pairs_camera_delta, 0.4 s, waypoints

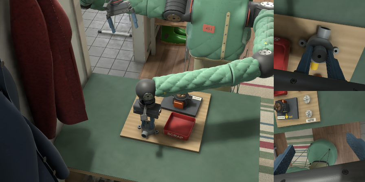R -58 -304 1684, 28 88 38, -92 13 38, 110. L 48 144 1543, 5 72 69, -93 -22 30, 29. Base. Camera 2052, -5 -72 -69

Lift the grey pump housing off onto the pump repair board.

R: position x=+0 y=+0 z=+0 rotation rx=+0.5 ry=-0.6 rz=+0.2 | L: position x=+0 y=+0 z=+0 rotation rx=+0.1 ry=-0.1 rz=+0.0 grip=+13 | base forward=+0 left=+0 turn_left=+0.0
